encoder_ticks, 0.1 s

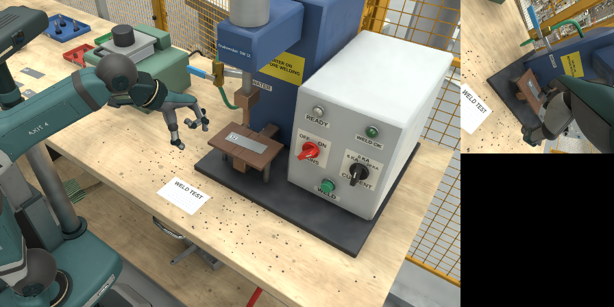R joints -60 -7 77 66 -38, 296 385 1106, 42 -1 -91, 2 100 0, 43, tips 15 7 119, 15 87 119, 7 43 74. Torso joints 321. Camera 770 -100 1673, -44 59 -68, 80 60 -1
1371,1968,2927,2802,1620,43,15,7,119,15,87,119,7,43,74,321

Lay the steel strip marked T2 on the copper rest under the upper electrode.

done
